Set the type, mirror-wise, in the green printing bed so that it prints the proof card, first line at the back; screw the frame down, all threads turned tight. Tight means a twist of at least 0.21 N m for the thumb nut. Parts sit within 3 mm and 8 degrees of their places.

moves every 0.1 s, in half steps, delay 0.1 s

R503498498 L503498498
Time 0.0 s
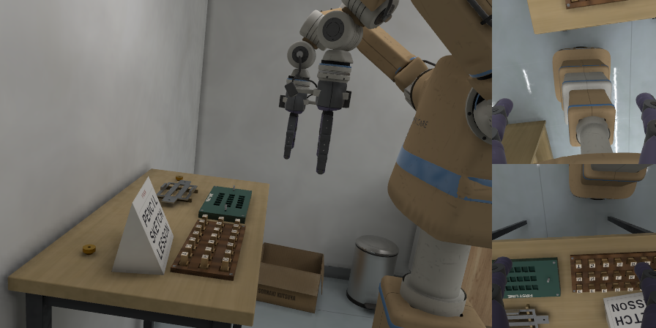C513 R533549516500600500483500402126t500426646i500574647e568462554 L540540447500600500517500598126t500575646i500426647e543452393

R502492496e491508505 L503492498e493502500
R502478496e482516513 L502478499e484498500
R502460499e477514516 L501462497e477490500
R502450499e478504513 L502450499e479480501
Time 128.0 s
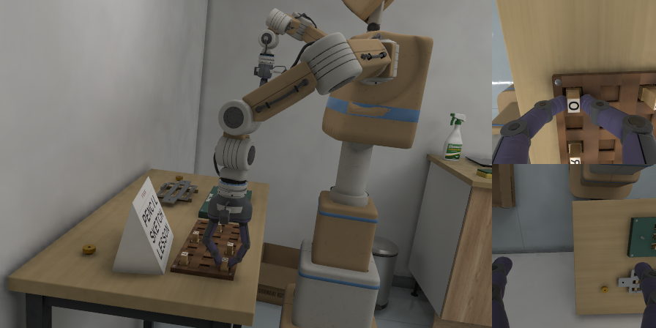C513 R517534647500600500484500401126t500426646i500574647e548457689 L499602456500600500400500509009t500514646i500487647e540495453

L503444510i500507498
L506434548
L509440593
L511462627
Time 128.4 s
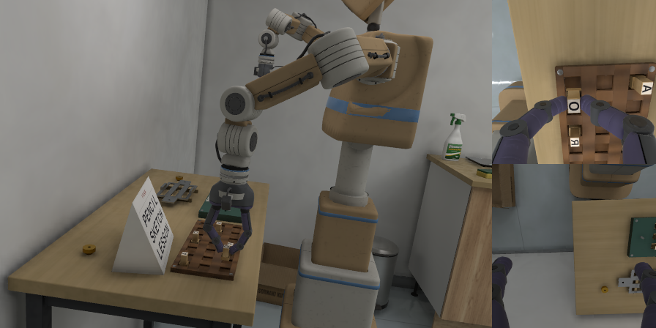C513 R517534647500600500484500401126t500426646i500574647e548457689 L499592462500600500400500509009t500513646i500487647e543491451

L510484641e443494537
L512496652e425498554
L512496652
L513498651
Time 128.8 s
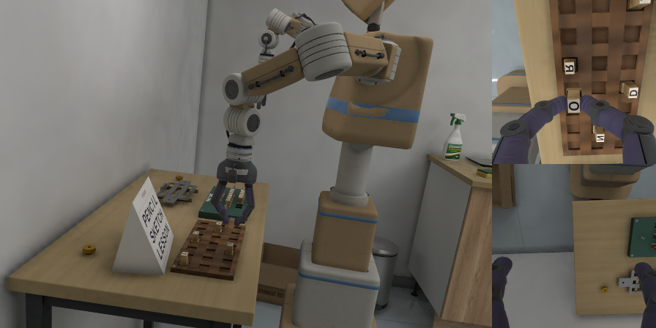C513 R517534647500600500484500401126t500426646i500574647e548457689 L501589491500600499400500509009t500513646i500487647e530490460

L513498653
L512498652
L511496650e429508622
L511496647
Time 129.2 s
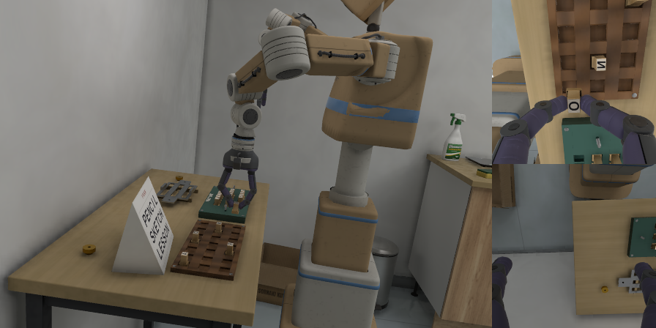C513 R517534647500600500484500401126t500426646i500574647e548457689 L503589522500600499400500509009t500513646i500488647e514492481

L510498645
L512508640
L510522618
L508534575
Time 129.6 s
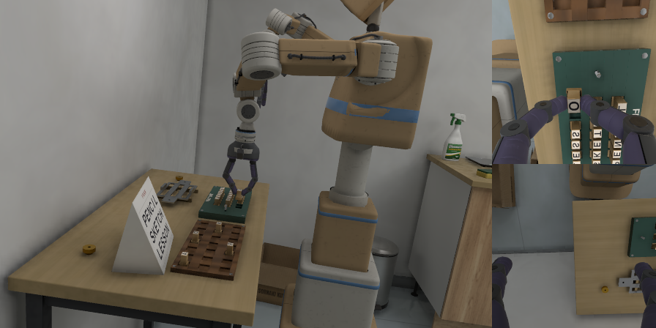C513 R517534647500600500484500401126t500426646i500574647e548457689 L504591551500600499400500509009t500513646i500488647e507496507

L505540532
L502526503
L501510497
hold
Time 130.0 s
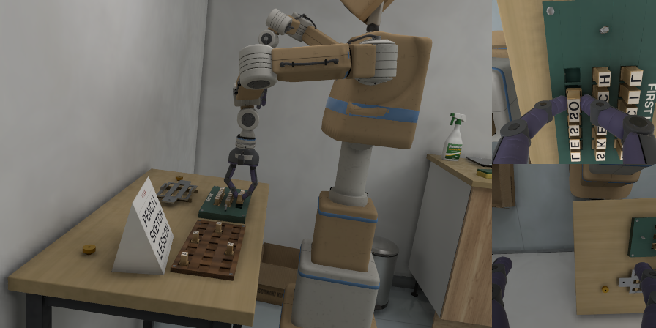C513 R517534647500600500484500401126t500426646i500574647e549457689 L505597558500600500400500509009t500513646i500488647e508501512

hold
L504500500
L506504499
L505512497
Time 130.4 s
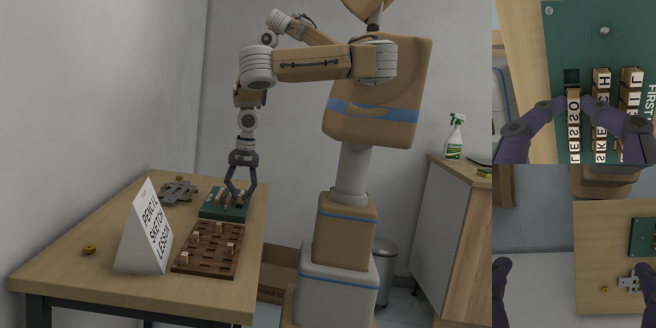C513 R517534647500600500484500401126t500426646i500574647e549457689 L505598558500600500400500509009t500513646i500488647e508501512

L503516498
L502510499
hold
hold
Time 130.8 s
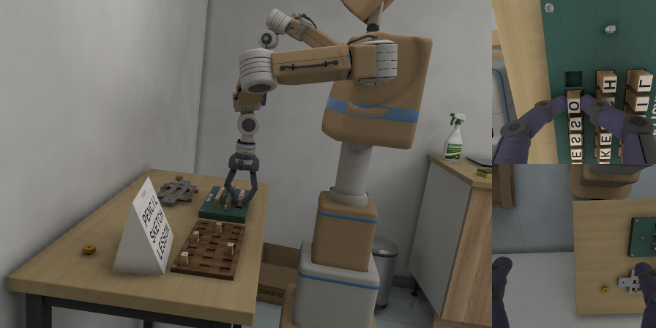C513 R517534647500600500484500401126t500426646i500574647e549457689 L505601558500600500400500509009t500513646i500488647e508503512

hold
L502498499t500498500i500504499
L502500499t500499500i500501500
Lt500502500i500498500
